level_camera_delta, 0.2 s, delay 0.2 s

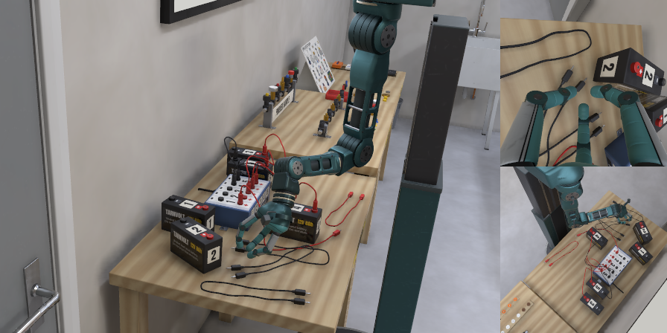R 47 816 1353, -57 82 -8, -48 -25 84, 27, tips 0 -22 152, 19 11 152, -19 11 153. Base. Camera 888, 3 39 92, 100 -6 0

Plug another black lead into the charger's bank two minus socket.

R512519472502480514499t500500500i500500500m499500500 B500500500
